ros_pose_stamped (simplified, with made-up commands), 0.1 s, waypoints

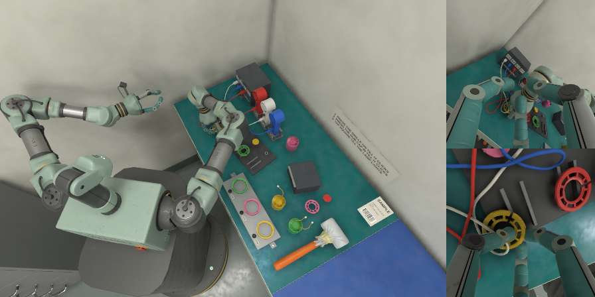R 545 -176 26, -16 -26 -95, -99 9 14, 13, tips 0 -17 147, 11 7 146, -11 7 147. L 544 57 282, 69 -69 -19, -5 -31 95, 21, tips 0 18 147, 16 -9 146, -16 -9 147. Base. Camera -101 -413 1116, 44 15 -88, 16 -98 -8
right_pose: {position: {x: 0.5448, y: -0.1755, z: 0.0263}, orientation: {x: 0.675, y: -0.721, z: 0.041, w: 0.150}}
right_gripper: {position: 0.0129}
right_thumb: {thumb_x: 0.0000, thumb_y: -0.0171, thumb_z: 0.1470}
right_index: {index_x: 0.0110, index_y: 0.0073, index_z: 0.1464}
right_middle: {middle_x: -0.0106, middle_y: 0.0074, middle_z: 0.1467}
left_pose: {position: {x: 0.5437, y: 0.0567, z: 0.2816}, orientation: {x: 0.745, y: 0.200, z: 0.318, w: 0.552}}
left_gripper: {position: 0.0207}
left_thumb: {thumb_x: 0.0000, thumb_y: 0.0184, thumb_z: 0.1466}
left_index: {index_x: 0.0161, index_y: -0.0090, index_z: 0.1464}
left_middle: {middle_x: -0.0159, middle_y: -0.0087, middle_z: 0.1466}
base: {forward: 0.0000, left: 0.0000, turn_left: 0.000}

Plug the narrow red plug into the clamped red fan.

right_pose: {position: {x: 0.5392, y: -0.1785, z: 0.0323}, orientation: {x: 0.675, y: -0.721, z: 0.041, w: 0.150}}
right_gripper: {position: 0.0000}
right_thumb: {thumb_x: 0.0000, thumb_y: -0.0096, thumb_z: 0.1442}
right_index: {index_x: 0.0044, index_y: 0.0026, index_z: 0.1426}
right_middle: {middle_x: -0.0034, middle_y: 0.0023, middle_z: 0.1429}
left_pose: {position: {x: 0.5436, y: 0.0562, z: 0.2817}, orientation: {x: 0.744, y: 0.202, z: 0.318, w: 0.552}}
left_index: {index_x: 0.0165, index_y: -0.0095, index_z: 0.1466}
left_middle: {middle_x: -0.0159, middle_y: -0.0086, middle_z: 0.1465}
base: {forward: -0.0002, left: -0.0004, turn_left: 0.000}
